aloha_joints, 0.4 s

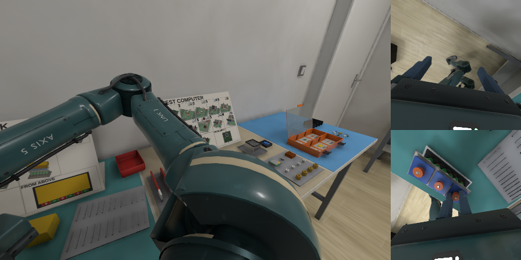R joints 114 35 -106 120 -74 79 74, 364 -104 101, 0 0 -100, 10 -100 0, 16. L joints 82 135 -65 135 -73 100 -118, 141 469 141, 0 0 -100, 87 -50 0, 110. Torso joints 282. Base. Head -74 26. Camera 54 -89 442, 24 -87 -44, -96 -27 0
[1.439, 2.357, -1.143, 2.350, -1.267, 1.743, -2.055, 1.00, 1.995, 0.614, -1.857, 2.086, -1.283, 1.374, 1.299, 0.15, 0.282, 0.000, 0.000, 0.000, -1.300, 0.451]

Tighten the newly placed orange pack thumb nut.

[1.440, 2.357, -1.143, 2.350, -1.267, 1.743, -2.056, 1.00, 2.011, 0.610, -1.875, 2.084, -1.271, 1.361, 1.585, 0.07, 0.282, 0.000, 0.000, 0.000, -1.298, 0.451]
